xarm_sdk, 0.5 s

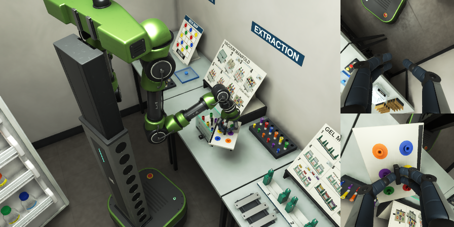R 345 -378 1023, -6 12 -99, -41 90 14, 5, tips 0 -10 143, 12 11 145, -12 12 145. L 203 482 1001, 7 -12 -99, -50 86 -14, 22, tips 0 20 146, 12 -19 146, -12 -18 146. Base. Camera -482 -950 2148, 45 54 -71, 72 -69 -7
right.set_servo_cartesian([345.0, -377.9, 1023.1, 172.1, -0.3, -155.6])
right.set_gripper_position(33)
right.move_thumb(0.0, -10.4, 142.8)
right.move_index(11.5, 11.5, 145.1)
right.move_middle(-11.5, 11.7, 145.2)
left.set_servo_cartesian([202.6, 481.9, 1001.5, -172.2, 0.0, -149.8])
left.set_gripper_position(150)
left.move_thumb(0.0, 20.4, 145.8)
left.move_index(11.5, -19.2, 146.2)
left.move_middle(-11.5, -18.5, 146.4)
base.move(0.0, 0.0, 0.0)

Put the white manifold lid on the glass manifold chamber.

right.set_servo_cartesian([389.4, -295.7, 1035.7, 172.1, 0.3, -132.6])
right.set_gripper_position(0)
right.move_thumb(0.0, 25.2, 117.1)
right.move_index(11.5, -20.6, 126.1)
right.move_middle(-11.5, -20.0, 126.7)
left.set_servo_cartesian([202.5, 481.7, 1001.6, -172.2, 0.0, -149.8])
left.move_index(11.5, -19.3, 146.1)
left.move_middle(-11.5, -18.9, 146.0)
